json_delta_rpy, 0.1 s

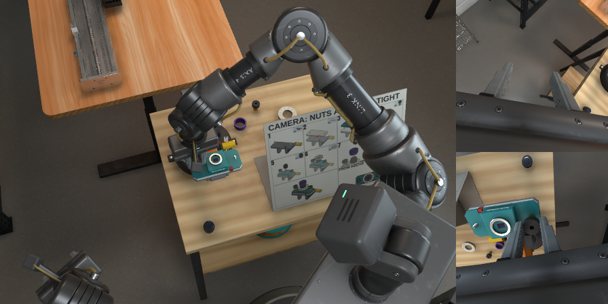R 525 -104 261, 0 0 -100, 52 85 0, 25. L 547 293 357, 64 -7 -77, -10 -99 0, 60. Base. Camera 125 286 1308, 29 -39 -87, -79 -61 0

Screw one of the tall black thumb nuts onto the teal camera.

{"right": {"position": {"x": 1.0, "y": 0.2, "z": -0.7}, "rotation": {"roll": 0.0, "pitch": -0.1, "yaw": -10.3}, "grip": 0.00}}
